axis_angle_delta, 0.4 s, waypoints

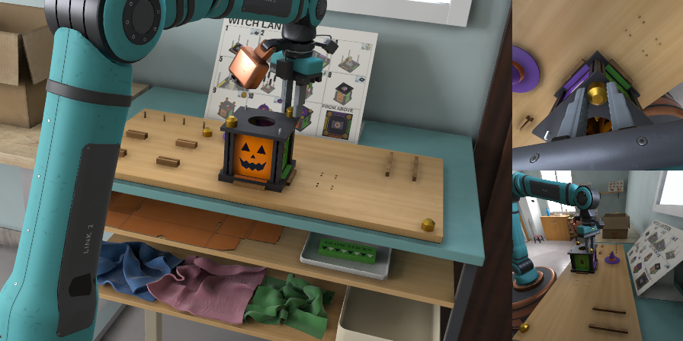R 768 -149 161, 0 -1 -100, -47 -88 1, 24. Camera -422 -457 607, 86 27 -44, 33 -94 7

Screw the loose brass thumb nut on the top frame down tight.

position: 0.0 0.0 0.0; rotation: -0.01 -0.01 -1.00 46.2; gripper: 0.0
